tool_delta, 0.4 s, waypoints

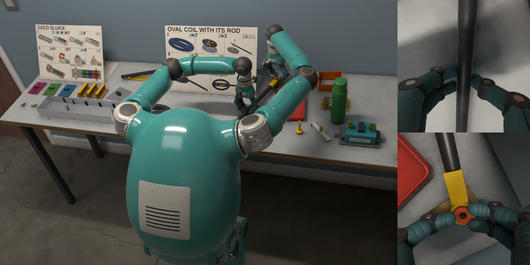R 159 1193 1531, 0 100 0, -66 0 75, 14, tips 0 -18 130, 12 13 131, -12 13 131. L 10 1203 1351, -1 100 2, 76 2 -65, 13, tips 0 15 145, 12 -14 146, -12 -14 146. Base. Camera 1234, -11 69 72, 99 16 0

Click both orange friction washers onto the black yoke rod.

R500500500500500500510t500494500i500507500m500507500 L500500500500500500487t500473486i500523489m500524488
